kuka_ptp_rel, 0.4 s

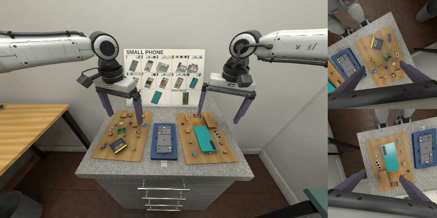R joints 119 37 -117 90 -67 83 -114, 500 -215 91, 0 0 -100, 34 94 0, 128. L joints 111 32 -105 89 108 -87 34, 497 158 89, 0 0 -100, 34 94 0, 128. Torso joints 310. Base. Head 0 40. Camera 155 0 418, 76 0 -64, 0 -100 0

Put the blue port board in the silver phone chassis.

R: PTP_REL {A1 -0.65, A2 1.21, A3 -4.64, A4 -5.94, A5 0.36, A6 -1.91, A7 31.82}
L: PTP_REL {A1 -4.85, A2 -5.14, A3 3.61, A4 -3.88, A5 -3.09, A6 -0.30, A7 -38.42}
L: GRIP(88.0)
